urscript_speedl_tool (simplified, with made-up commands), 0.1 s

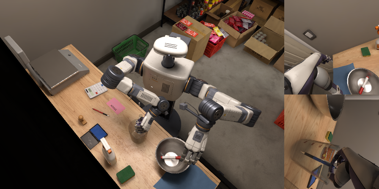R -24 1136 499, -83 56 6, -1 9 -100, 0, tips 18 35 106, 19 55 108, 7 45 63, -10 43 56, -22 42 51. L 216 881 291, 0 100 0, 45 0 90, 96, tips 15 12 123, 21 -106 124, 4 -106 125, -13 -107 122, -28 -104 102. Base. Camera 1270, 1 84 54, 100 -2 0

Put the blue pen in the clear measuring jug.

right: speedl(in_tool([0.000, 0.000, 0.000, 0.00, 0.00, 0.00]), a=5)
right: rq_move(241)
right: set_thumb([0.000, -0.026, 0.005])
right: set_index([-0.006, 0.024, 0.001])
right: set_middle([0.000, 0.000, 0.000])
right: set_ring([0.000, 0.000, 0.000])
right: set_little([0.000, 0.000, 0.000])
left: speedl(in_tool([0.000, 0.000, 0.000, 0.00, 0.00, 0.00]), a=5)
left: rq_move(0)
left: set_thumb([0.000, 0.000, 0.000])
left: set_index([0.000, 0.000, 0.000])
left: set_middle([0.000, 0.000, 0.000])
left: set_ring([0.000, 0.000, 0.000])
left: set_little([0.000, 0.000, 0.000])
set_base([0.000, 0.000, 0.00])
